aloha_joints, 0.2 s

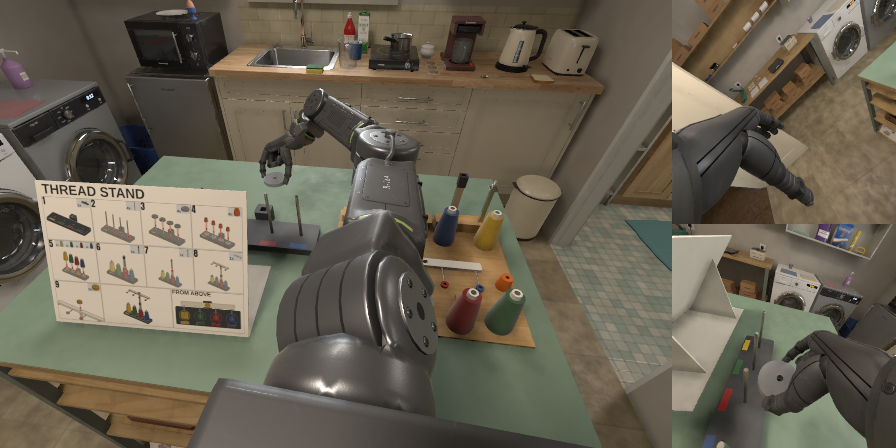R joints -36 79 40 43 124 -71 -38, 332 -711 173, 11 41 -91, 96 -27 0, 35, tips 12 6 105, 13 70 106, 6 38 53, -9 36 47, -18 35 43. L joints -19 137 54 114 108 -70 61, 447 158 469, 0 0 -100, -100 0 0, 81, tips 13 10 103, 18 -89 104, 3 -90 105, -11 -90 102, -24 -88 86. Torso joints 819. Base. Head -80 42. Camera 67 -85 616, 13 -73 -67, -98 -17 0
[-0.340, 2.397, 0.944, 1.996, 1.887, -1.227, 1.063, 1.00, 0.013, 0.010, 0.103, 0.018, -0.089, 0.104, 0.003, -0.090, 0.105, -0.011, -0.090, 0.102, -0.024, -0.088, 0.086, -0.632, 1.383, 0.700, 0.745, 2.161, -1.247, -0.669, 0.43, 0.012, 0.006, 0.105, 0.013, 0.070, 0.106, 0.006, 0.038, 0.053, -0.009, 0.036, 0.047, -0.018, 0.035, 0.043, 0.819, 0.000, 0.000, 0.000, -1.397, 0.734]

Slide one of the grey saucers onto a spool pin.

[-0.339, 2.397, 0.944, 1.996, 1.887, -1.228, 1.063, 1.00, 0.013, 0.010, 0.103, 0.018, -0.089, 0.104, 0.003, -0.090, 0.105, -0.011, -0.090, 0.102, -0.024, -0.088, 0.086, -0.674, 1.347, 0.785, 0.821, 2.100, -1.237, -0.620, 0.24, 0.013, 0.020, 0.103, 0.014, 0.056, 0.104, 0.005, 0.038, 0.053, -0.009, 0.036, 0.047, -0.018, 0.035, 0.043, 0.819, 0.000, 0.000, 0.000, -1.397, 0.734]
